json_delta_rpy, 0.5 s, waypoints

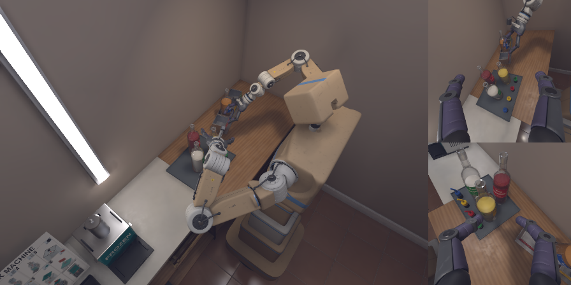R 496 -112 294, 43 56 -71, 80 -60 1, 60, tips 0 -38 146, 0 38 147. L 369 162 487, 48 -70 -53, -87 -43 -23, 126, tips 0 75 146, 0 -74 147. Base. Camera -63 758 1397, 37 -48 -80, -80 -60 0

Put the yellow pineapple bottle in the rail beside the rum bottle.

{"right": {"position": {"x": -23.2, "y": 40.3, "z": 2.5}, "rotation": {"roll": -0.1, "pitch": 0.6, "yaw": 6.3}, "grip": 0.48, "thumb": {"thumb_x": 0.0, "thumb_y": -0.2, "thumb_z": 0.0}, "index": {"index_x": 0.0, "index_y": 0.4, "index_z": 0.0}}, "left": {"position": {"x": -0.1, "y": 0.4, "z": 0.0}}}
